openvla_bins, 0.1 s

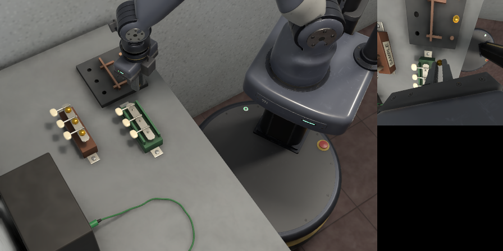R -125 -106 1265, -4 50 86, 56 -70 44, 13. Camera 1116, 4 -51 -86

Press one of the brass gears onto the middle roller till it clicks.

129 138 122 127 136 141 1
